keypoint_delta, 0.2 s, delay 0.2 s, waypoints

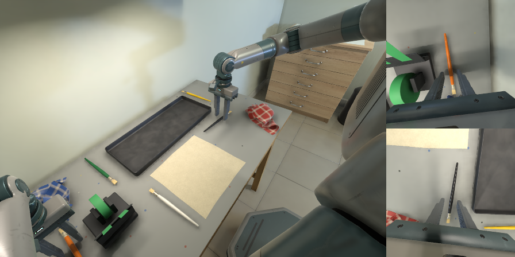R 109 566 710, 0 100 0, -71 1 70, 40. L -371 566 161, 0 100 0, -63 0 -77, 40. Base. Camera 1378, -3 67 74, 100 5 0

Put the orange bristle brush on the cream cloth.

R500503500500501501500500501 L500503500501500501501500501 B500500500
